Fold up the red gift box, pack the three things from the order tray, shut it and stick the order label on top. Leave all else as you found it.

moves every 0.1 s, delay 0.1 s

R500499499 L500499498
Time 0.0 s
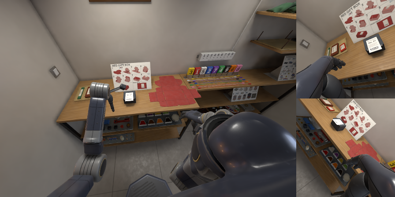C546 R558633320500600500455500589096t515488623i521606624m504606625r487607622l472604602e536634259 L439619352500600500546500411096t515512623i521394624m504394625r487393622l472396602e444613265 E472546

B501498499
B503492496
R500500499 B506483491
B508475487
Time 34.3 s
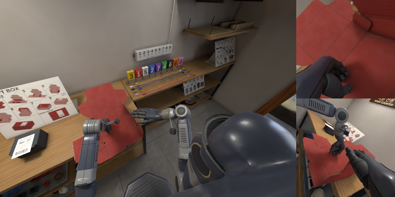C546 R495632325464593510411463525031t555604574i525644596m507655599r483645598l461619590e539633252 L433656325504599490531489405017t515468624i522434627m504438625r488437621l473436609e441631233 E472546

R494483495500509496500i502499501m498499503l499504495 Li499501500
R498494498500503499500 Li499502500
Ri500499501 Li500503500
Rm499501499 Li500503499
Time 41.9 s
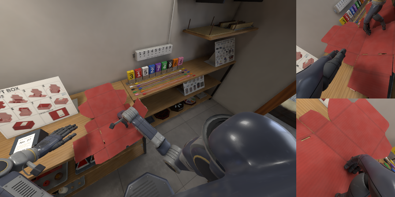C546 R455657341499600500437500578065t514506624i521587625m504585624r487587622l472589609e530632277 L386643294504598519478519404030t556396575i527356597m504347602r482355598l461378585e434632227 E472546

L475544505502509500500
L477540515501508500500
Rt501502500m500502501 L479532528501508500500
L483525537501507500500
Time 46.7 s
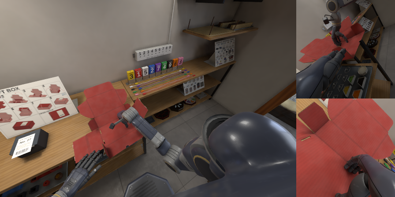C546 R455657341499600500437500578065t515506624i521587625m504585624r487587622l472589609e530632277 L424659265511594533470535411030t556396575i527357597m504346602r482355598l461378585e474624192 E472546

hold
L500500501
hold
hold
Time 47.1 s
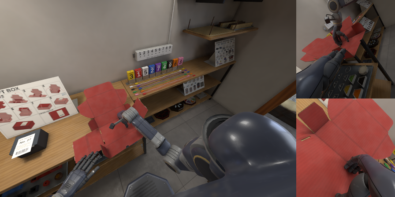C546 R455657341499600500437499578065t515506624i521587625m504585624r487587622l472589609e530632277 L424659264511594532470534411030t556396575i527357597m504346602r482355598l461377585e474624192 E472546

L486515489505497499500
L473530478509494497500
L469537474511493497500
L471538478511493497500
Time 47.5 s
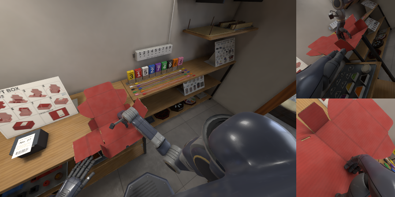C546 R455657341499600500437499578065t515506624i521588625m504585624r487587622l472589609e530632277 L413671256511588546478547415030t556396575i527357597m504346602r482355598l461377585e472627197 E472546

L478540489511494498500
L484539503509496498500
L484529518506497499500
L481516526503498500500
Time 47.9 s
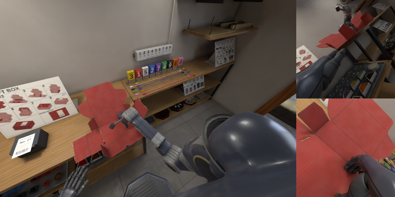C546 R455657341499600500437500578065t515506624i521588625m504585624r487587622l472589609e531632277 L406684258511581557485558420030t556396575i527357597m504346602r482355598l461377585e463631205 E472546

L484496524501500500500
L489478518
L494467513498502500500
L497462511497504501500
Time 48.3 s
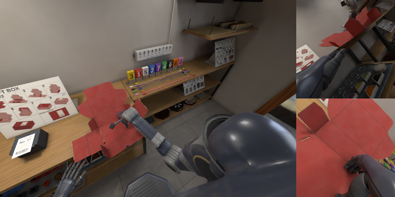C546 R455657341499600500437499578065t515506624i521587625m504585624r487587622l472589609e531632277 L401677267512581557484558420029t556396575i527357597m504347602r482355598l461377585e459632207 E472546

L500460513496505501500
L504459516496506501500
L509460518496507501500
L515463520496507501500i500498498
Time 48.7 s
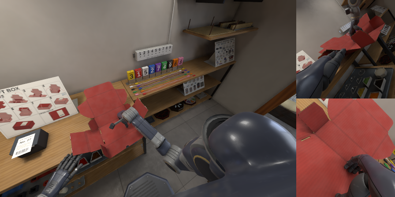C546 R455657341499600500437499578065t514506624i521587625m504585624r487587622l472589609e531632277 L403660273515585550475552419029t556396575i526358599m504347602r482355598l461377585e458632206 E472546

L522469522496506501500i500497497
L528476523497506501500
L531482525498505501500
L533486526497505501500i501498497
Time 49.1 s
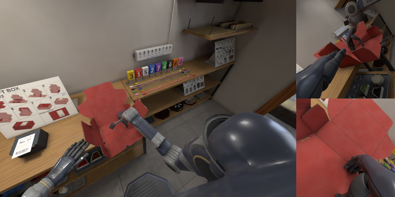C546 R455657341499600500437499578065t515506624i521587625m504585624r487587622l472589609e531632277 L414649282517588544467548418030t556396575i526356597m504347602r482355598l461377585e458632203 E472546

L533494528496505501500i502498497
L531501530495506502500
L528506529495506503500i502500500
L522507522495504503500i501501501
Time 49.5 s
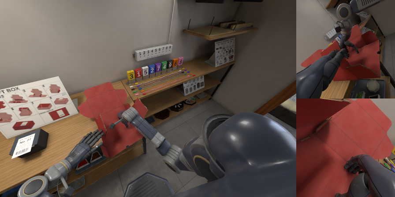C546 R455657341499600500437499578065t515506624i521587625m504585624r487587622l472589609e530632277 L428648294518592536459540418031t556396575i527354594m504347602r482355598l461377585e455632202 E472546

L503497500499499501500i500502502
L483486477503496499500
L478485463504494498500m501500500
L482490458503493498500i500501502
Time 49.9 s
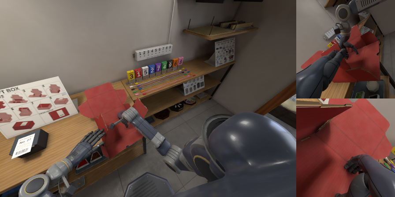C546 R455657341499600500437499578065t515506624i521587625m504585624r487587622l472589609e531632276 L423644285516590540465543417030t556396575i527356596m504347602r482355598l461377585e458631200 E472546

L495500455502492499500i500501502
L508512453501493500500i500501501
L511524458500494500500
L508533466500495500500i500499499e529478475
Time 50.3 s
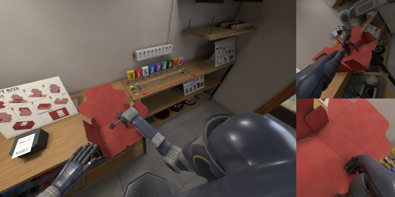C546 R455657341499600500437499578065t515506624i521588625m504585624r487587622l472589609e530632277 L425648268513589543473545415029t556396575i527358598m505347602r482355598l461377585e473624190 E472546

L504543475501496499500i500499499e517485482
L501549482502497499500e506492488
L502552488503498499500
L505553493505498499500
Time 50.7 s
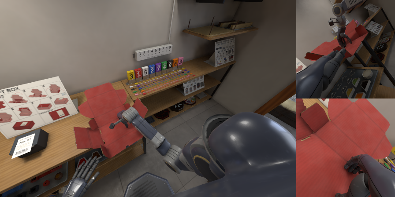C546 R455657341499600500437499578065t515506624i521588625m504585624r487587622l472589609e530632277 L426672259512587547478549416030t556396575i527357597m505347602r482355598l461377585e477620184 E472546

L509552499507498499500
L515547506508499498500
L526531516506499499500
L537512525503499500500e508492491
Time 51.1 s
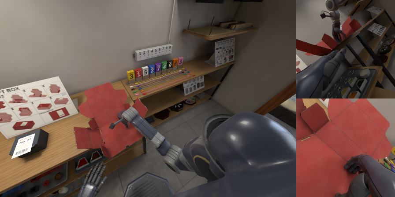C546 R455657341499600500437500578065t515506624i521587625m504585624r487587622l472589609e531632277 L433687262513582556481558421030t556396575i527357597m505347602r482355598l461377585e476622188 E472546

L542499527e511488485
L539491525e510487485
L526480516499500500500e510486485
L512469507498500500500
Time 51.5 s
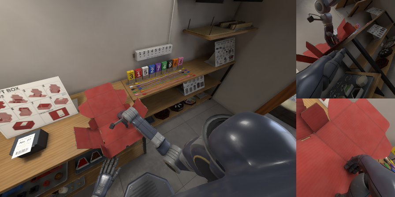C546 R454657341499600500437499578065t515506624i521588625m504585624r487587622l472589609e530632277 L448684272513582556481557420030t556396575i527357597m505347602r482355598l461377585e481616181 E472546

L501465504496500501500
L496465507495500501500r500499499
L491466512493499501500r501499498
L488467517491499502500r500498498
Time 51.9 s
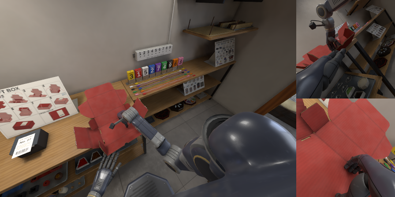C546 R455657341499600500437500578065t515506624i521588625m504585624r487587622l472589609e530632277 L448670274511587549481550415029t556396575i527357597m505348604r483360603l461377585e482612176 E472546

L485472520490499503500m499498498r500497496
L485479519490498502500m499499498r499495495l500499499
L493488501494498502500r497494493
L503495479498499501500l500499500
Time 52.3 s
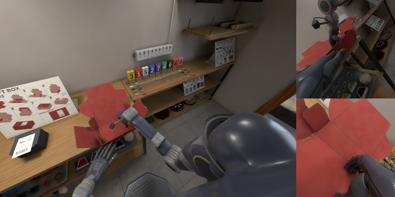C546 R455657341499600500437500578065t516507624i521588625m504586624r487587622l472589609e530632277 L443661278508593537481538409030t556396575i527357597m504347602r486360603l460377585e479615177 E472546

L508495464m501500500r495493492e520471480
L507490461500500500500m500500501r495493491e520468481
L498475475500501500500r496494492e510481488
L489461492500503500500r500499500e497500497
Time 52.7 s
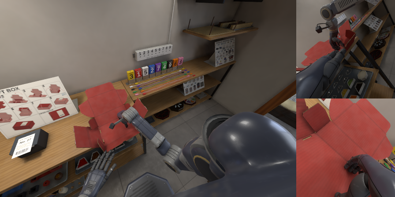C546 R454657341499600500437500578065t516507624i521589625m504586624r487587622l472589609e530632277 L445655264507592537481538410030t556396575i527357597m504346602r480352593l460377585e485604169 E472546

L483455503499503500500r502503504e488516506
L480454509499503500500e479528514
L478457516500504499500e466541527
L476462523500505499500e455550542
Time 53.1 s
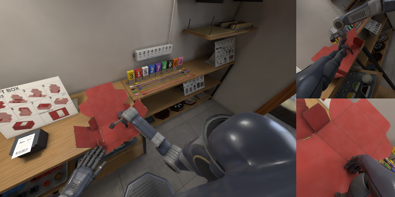C546 R454657341499600500437500578065t516507624i521588625m504586624r487587622l472589609e530632277 L436635267509592537476538411030t556396575i527357597m504346602r482355597l460377585e476615176 E472546

L474469530500505500500e448549557
L473474534501506500500
L472475536501506499500
L472474536501506499500
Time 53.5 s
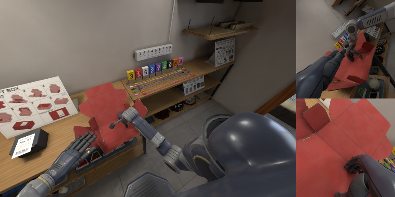C546 R455657341499600500437500578065t516507624i521588625m504586624r487587622l472589609e530632277 L425623281513592537469539413030t556396575i527357597m504347602r482355597l460377585e454633203 E472546

L472474536501506500500
L473475535502506500500
L483483523501504500500
L494493508
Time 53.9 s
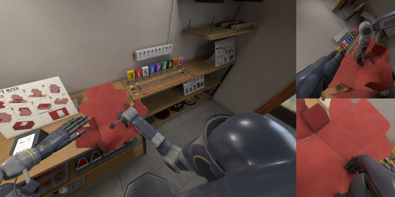C546 R455657340499600500437500578065t516506624i521587625m504585624r487587622l472589609e531632276 L415613294517591537462540417030t556396575i527357597m504347602r482355597l460377585e438632228 E472546

hold
hold
hold
L500500501
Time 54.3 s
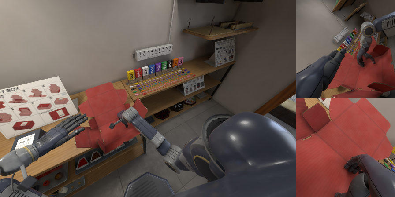C546 R455657341499600500437500578065t516507624i521588625m504585624r487587622l472589609e530632276 L415613294517591537462540417030t556396575i527357597m504347602r482355597l460377585e438632229 E472546

Lt502501501i500501502
Lt517516509i498508509m500505504r500502502
Lt522544528i496517517m500519515r502510510l502503503
Lt503573542i495532523m500534519r503518515l505507508
Lt462590541i496524516m500532515r504527519l508513513
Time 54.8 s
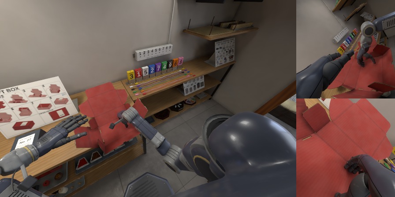C546 R455657341499600500437500578065t516507624i521588625m504585624r487587622l472589609e531632276 L415613294517591537462541417051t576435600i523374613m504366617r484365606l462380589e438632229 E472546

Lt441576523m500524509r503523513l509513512
Lt457545506i499509504m500515503r502516507l506509507
Lt475521497m500509502r501511504l503505504
Li500505502l502504503
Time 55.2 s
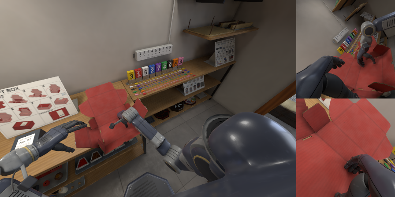C546 R455657341499600500437500578065t516507624i521588625m504585624r487587622l472589609e531632276 L415613294517591537462540417096t521509624i521392623m504392625r487389620l470393600e438632229 E472546

Lt494503499
hold
hold
hold
R503498497 L496501513500502503500t500498501i500505502m500503500r500503500l500502501
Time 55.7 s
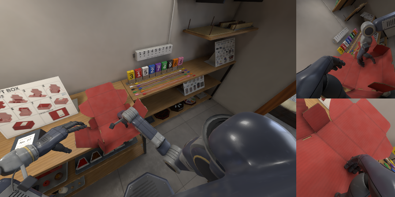C546 R455657341499600500437500578065t516507624i521588625m504585624r487587622l472589609e531632276 L415613294517591537462540417096t515512623i521394624m504393625r487393621l472396602e438632229 E472546

R504483498499498498500t499506501i500495501m500496501r500496500l500494500 L492501525500503505500t500490502i500515502m500511500r500511500l500508504
R505465504503490501500t499513500i500487500m500488500r500488500l500487500 L491501529500503506500t500488501i500515501m500512500r500512500l500508504
R509455508506481503500i500488500m500488500r500488500l500487500 L492500527500503507500t500487501m500511500r500512500
R512453509507477504500t500505500i500494500m500497500r500493500l500496500 L492499527501503507500i500508499m500512500r500512500l500506503
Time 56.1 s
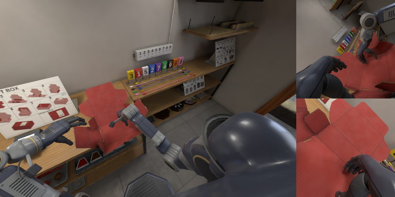C546 R457647341500600502429498571049t515515624i521579626m504579625r487580622l472580609e530631278 L412614304512593536456537418082t515503624i521409626m504404625r487404621l472403606e434629235 E472546

R511454511506476504500t501511498i500495499m500496499r500495500l500497500 L492500527501504507500i500511500m500512500r500512500l500512503
R510460515505474503500t500501500i500497500m500497500 L491501528500504507500t500497498i500512500m500512500r500512500l500518502
R508469520503471501500t500505499i500495499m500497499l500498500 L490502528500503506500t500493499i500512500m500512500r500512500
R504485524499469498500t501515497i500490498m500494499 L490502528500503506500t500490500i500505500m500511500r500506500l500509500
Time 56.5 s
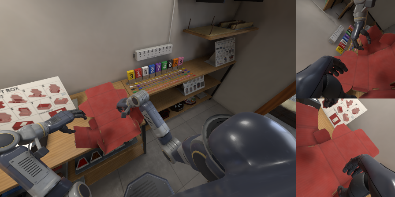C546 R461629347492599510408489539035t515523624i521572625m504574625r488573622l472575609e528627291 L407614317505593535448532421060t515495625i521421626m504419626r487419621l472420609e429625244 E472546

R502497527496469495500t500503500i500499500m500499500 L491502527499504506500t500489500i500505500m500505500r500505500
R501503528495469494500t500495501i500503501 L492505525496507504500t500489500m500503500r500503500
R500504527495469494500 L493510521492510502500t500497499i500504499m500502499r500503500
R500504525496471495500 L494512513489511500500t501488498i500508499m500505499
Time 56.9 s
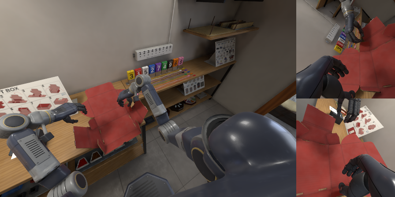C546 R461628359497600501400497493031t515525624i521571625m504572625r488573622l472575609e524613310 L403616328501595530439525425040t515482625i521428625m504427626r487426622l472425610e423619252 E472546

R500503522496474495500 L497512506488510498500t500499500i500501500m500501500
R499508518497477496500 L498512504488510497500t500489499i500504500m500502500
R498516514498481497500 L498513504486511497500t499502501i500495501m500498501
R498524509498487497500 L497514504485512497500m500498500
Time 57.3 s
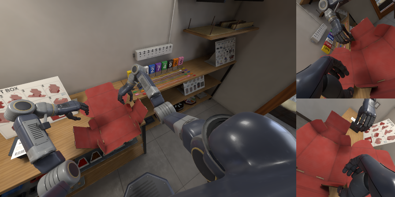C546 R461632368505600495412502453035t515522624i521572625m504572625r488573622l472575609e518595323 L402623331508599508426512434029t515474624i521432625m504430625r487427621l472425610e417610259 E472546

R498529502 L498515505485512496500i500496500
R499526498 L499517505486511496500
R500513497501500500500 L500520503489509498500
L502521502493506499500
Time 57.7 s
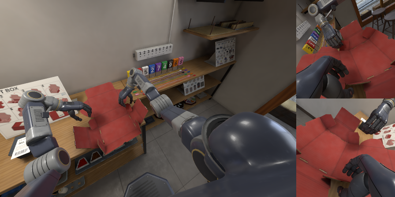C546 R460642369507600494414503449035t515522624i521572625m504572625r488573622l472575609e516592323 L401630333513598487417504444036t515478624i521428625m504428625r487427621l472425610e411597266 E472546

R501499498 L503521501497503499500
L503520500
L503520500
R500501498t500504500i500495500m500496500r500495500l500495500 L504517500t500494500i500504500m500505500r500505500l500504500
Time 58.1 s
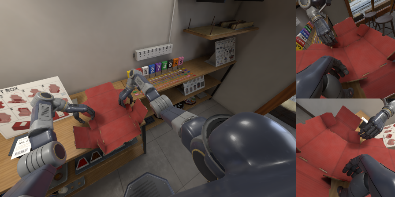C546 R460642369507600495414503449035t515522624i521572625m504572625r488573622l472575609e516592323 L402639333513597482415502448036t515478624i521428625m504428625r487427621l472425610e411596267 E472546

R499504497 L505512500
R498505496t500504500i500495500m500496500r500495500l500495500 L504507501i500504500r500505500l500504500
R499505496t500503500i500495500m500496500r500495500l500495500 L503505500t500495500i500504500m500505500r500505500l500505500
R499504497t500503500i500495500m500496500r500495500l500495500 L503503500500500501500t500496500i500504500r500505500l500505500
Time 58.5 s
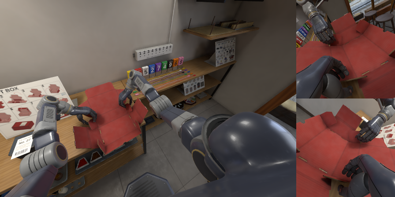C546 R459644369507600495414503449027t515526624i521567625m504568625r488567622l472570609e515593323 L403644334513597482415502448025t515473624i521432625m504432625r487432622l472430610e411596268 E472546

R499501496t500503500i500495500m500496500r500495500l500495500 L504501499500499501500t500496500i500504500m500505500r500505500l500505500
R498498495501500500500t500503500i500495500m500496500r500495500l500495500 L505499499499499502500t500496500i500504500m500505500r500505500l500506500
R498498495t500504500i500495500m500496500r500495500l500495500 L506498500499499502500t500496500i500504500m500505500r500505500l500506500
R497498495501501500500i500495500m500496500r500495500l500495500 L507497501499498503500t500496500i500504500m500505500r500505500l501506500
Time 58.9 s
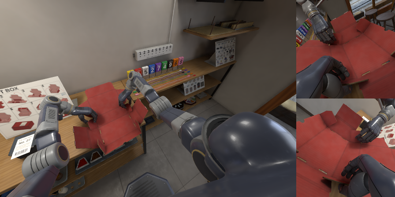C546 R458644368507600495414504449018t516529624i521560626m504563625r488561622l472563609e515594322 L405645335511598481415499447015t515468625i521437625m504439625r487438622l472437610e413598267 E472546

R497498495501501500500t499504500i500494500m500496500r500495500l500495500 L507498501500498503500t500495500i500505500m500505500r500505500l501506500
R497499494501501499500t499504500i500494500m500496500r500495500l500495500 L507498501500498502500t500500499i500505500m500505500r500506500l500506500
R496499494t500504500i500494500m500496500r500495500l501495500 L507499502499498502500t500501500i500505500m500505500r500503500l500506500
R497499494504501501500t500499500m500495500r500495500l501495500 L507499501501498504500i500505500m500505500r500500499
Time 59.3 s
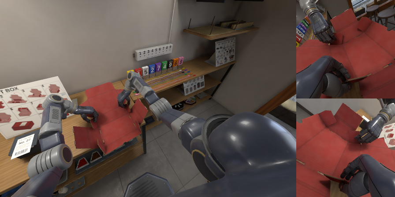C546 R457644366508600496414505450008t515533624i521554626m504558625r487555622l472557609e515596320 L407644336508598481417496444007t515466624i521443625m504445625r487444622l472444610e415600267 E472546

R501499491509502503500t500499500m500495500 L508498496506498508500i500505500m500504500
R505499487513502505500m500495500 L509498491510498510500t500497500i500503500m500501500r500501500l500502499
R506498486515503506500t501506499i500496499m501500500r500496500l500496500 L510498489512498511500t502484495i499506497m500502498r501501500l500502499
R506498486516503507500t502517495i499490496m501499498 L509498489513497511500t503472488i499511494m500506496r501503499l500502500
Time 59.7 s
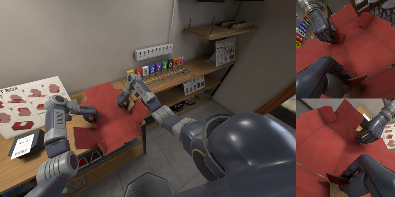C546 R457644363503599511412508453005t514532624i521550626m504552625r487551622l473553609e522611311 L410644334497600491419492441003t515466625i521448625m504448626r487444622l472448609e421612258 E472546

R506500487515502508500t503528489i498485493m501496497r501495498 L508500490514498511500t504468484i499514492m500509494r501504498
R507501488515501509500t504532484i498483491m500494496r502493496 L508501490514499511500t504472486m501511494
R507502488515501509500t504531486r502492496 L507501490514499510500t504473487i499516492m501512494r500503499l500501500
R507503487514501509500t504531486i496482491m500495498 L507502489514499510500
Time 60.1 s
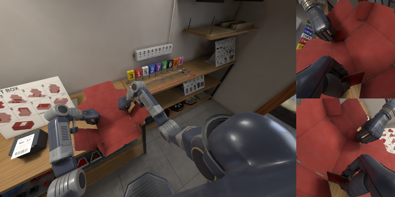C546 R459644358492594534410507458000t515537623i522548625m504550623r488550623l473549609e530623298 L413644331480597512423492437000t515460623i521448624m504447625r488446621l472450609e428624246 E472546

R508505488514500509500t504530486r501493496 L507503489514499510500
R508507489514498510500r501492496 L506504489514500509500
R509509491514497510500 L505506490514502509500
R509511492513496509500 L504508490514503509500
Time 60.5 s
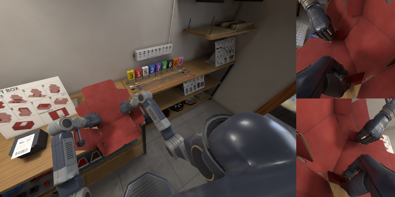C546 R461644355478582553409503458000t514537624i521548625m504550623r487550622l473549609e536631282 L415644328467589533423496436000t515460623i521449624m502448625r488446621l472450609e435631232 E472546

R509512492513495509500 L503509490514503509500
R508512493511496508500 L503510490514503509500
R504510497506498504500 L502511491514504509500
R500507504501500501500 L500511494512504507500
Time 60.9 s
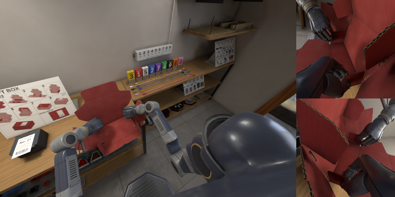C546 R464646352465567565412500453000t514537624i521548625m504550623r487550622l473549609e539633270 L417646325458574553420499439000t515460623i521449624m502448625r488447620l472450609e443634217 E472546

R494506513499502500500 L494508505507503504500
R490505521499503500500 L489507516
R489504524499504499500 L487506522499502500500t504473487m503512493r500502499
R489504524498504499500 L487506522
